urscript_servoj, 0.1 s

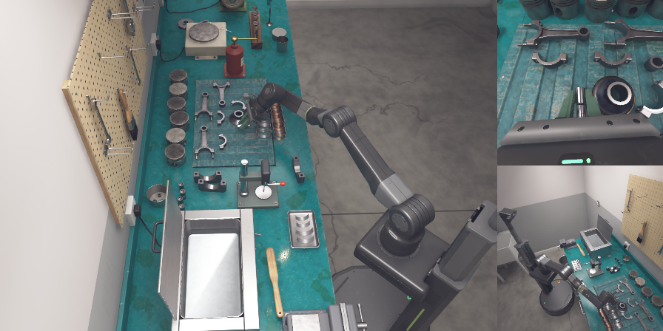R joints 13 81 22 -143 -65 -79, 903 -16 34, 37 48 -80, 80 -60 1, 21. Torso joints 518. Camera -101 1060 1576, 42 -47 -78, -74 -68 1
servoj([0.2276, 1.4109, 0.3850, -2.4872, -1.1290, -1.3803])
rq_move(207)
set_torso([0.518])

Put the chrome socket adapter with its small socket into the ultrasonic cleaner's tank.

servoj([0.2224, 1.3402, 0.4262, -2.4756, -1.1217, -1.3824])
rq_move(221)
